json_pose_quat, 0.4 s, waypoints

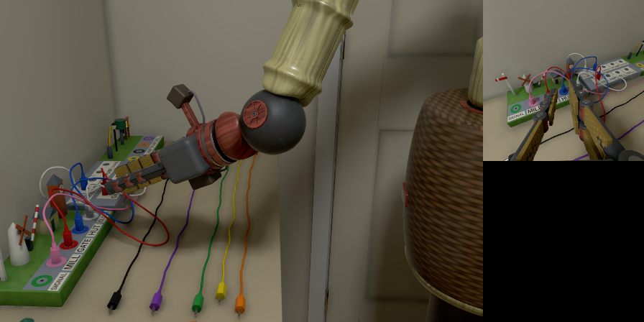R 659 270 135, 87 -21 -45, -24 -97 0, 21. Base. Camera 342 902 433, 19 -91 -36, -98 -20 -1
{"arm": {"position": [0.659, 0.270, 0.135], "rotation": [0.063, 0.846, -0.104, 0.519], "gripper": 0.021}, "base": [0.000, 0.000, 0.000]}

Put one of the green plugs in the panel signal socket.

{"arm": {"position": [0.655, 0.220, 0.145], "rotation": [0.132, 0.868, -0.334, 0.342]}}
